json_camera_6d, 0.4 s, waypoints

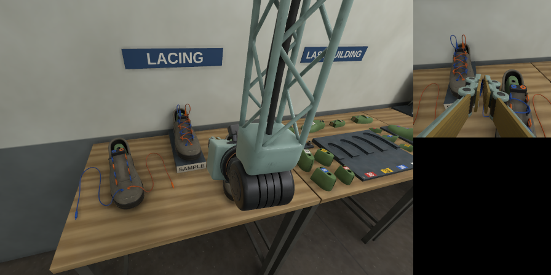R 32 17 652, -17 -18 97, 98 7 19, 5. Camera 585, 3 -82 -56
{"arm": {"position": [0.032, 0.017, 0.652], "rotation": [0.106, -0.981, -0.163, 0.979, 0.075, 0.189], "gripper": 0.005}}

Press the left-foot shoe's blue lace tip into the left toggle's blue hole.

{"arm": {"position": [0.089, -0.007, 0.690], "rotation": [0.056, -0.859, -0.509, 0.996, 0.015, 0.084], "gripper": 0.000}}
